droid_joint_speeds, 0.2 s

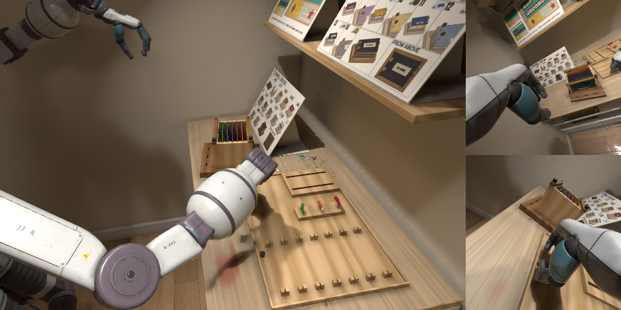R joints 60 29 -45 74 78 -66 -50, 783 -109 37, 3 7 -100, 31 95 8, 12, tips 24 35 134, 26 82 135, 8 54 93. L joints 74 81 -35 124 75 -76 34, 588 393 462, 11 -1 -99, -99 11 -11, 30, tips 21 -33 153, 30 -83 155, 6 -83 155. Torso joints 532. Base. Camera 408 -855 746, 34 77 -54, 90 -44 -5

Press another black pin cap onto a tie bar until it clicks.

[0.01, -0.01, 0.02, -0.12, 0.10, -0.06, -0.20, 0.90, 0.000, 0.000, 0.000, 0.000, 0.000, 0.000, 0.000, 0.000, 0.000, 0.00, -0.01, 0.00, 0.00, 0.00, -0.01, 0.00, 0.75, 0.000, 0.000, 0.000, 0.000, 0.000, 0.000, 0.000, 0.000, 0.000, 0.000, 0.000, 0.000, 0.00]
